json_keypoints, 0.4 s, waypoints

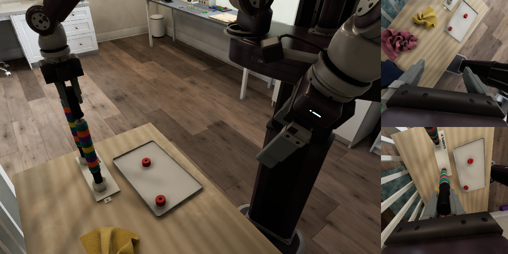R 472 -511 390, -1 2 -100, -94 34 2, 27. L 421 59 502, -5 -40 -92, -98 -16 12, 94. Base. Camera 766 145 763, -64 -49 -60, -61 79 0
{"right": {"points": [473.4, -513.3, 510.3, 494.0, -518.9, 389.9, 450.2, -502.9, 390.8]}, "left": {"points": [426.7, 106.2, 612.0, 365.1, 49.4, 508.9, 476.8, 67.7, 495.2]}, "base": [0.0, 0.0, 0.000]}

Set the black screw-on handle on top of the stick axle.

{"right": {"points": [473.0, -511.9, 502.1, 481.6, -513.7, 382.0, 462.8, -506.8, 382.2]}, "left": {"points": [426.4, 107.4, 612.0, 364.9, 50.5, 508.9, 476.6, 68.7, 495.2]}}
